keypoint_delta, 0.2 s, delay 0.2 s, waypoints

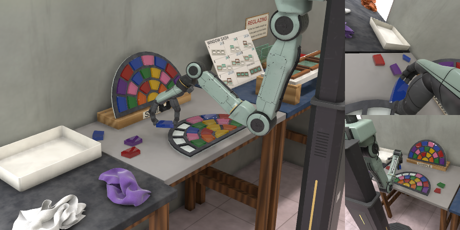R -25 833 1919, -1 100 -4, -99 -1 15, 64, tips 20 15 149, 31 99 150, 8 97 150, -13 51 68. Base. Camera 927, 0 39 92, 100 -1 0

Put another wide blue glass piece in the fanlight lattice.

R552510451469499469523501527t501514499i499492500m500493499r500500500 B500500500
